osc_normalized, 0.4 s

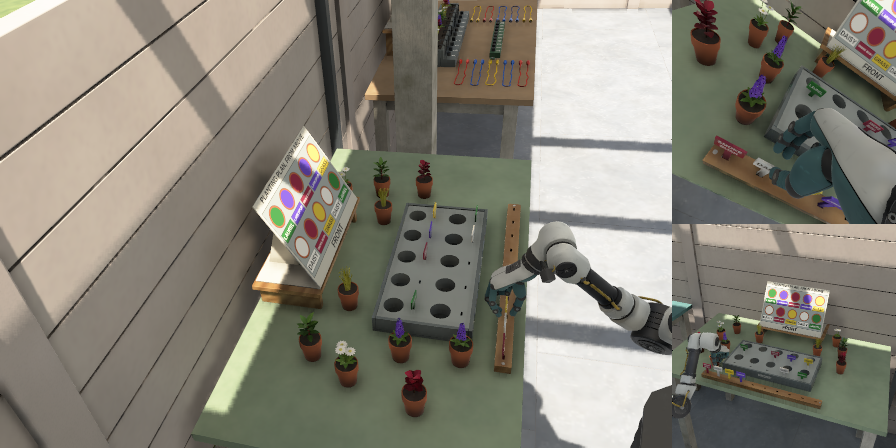R 475 -284 71, -8 13 -99, 98 17 -6, 17, tips 15 31 125, 24 63 125, 7 63 125, -10 40 66, -21 39 59. Base. Camera 321 772 1161, 39 -69 -61, -90 -43 -9

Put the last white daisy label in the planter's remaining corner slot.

[0.000, -0.001, -0.050, 0.004, 0.007, 0.000, 0.64, 0.000, 0.000, 0.000, 0.000, 0.000, 0.000, 0.000, 0.000, 0.000, 0.000, 0.000, 0.000, 0.000, 0.000, 0.000, 0.000, 0.000, 0.000]
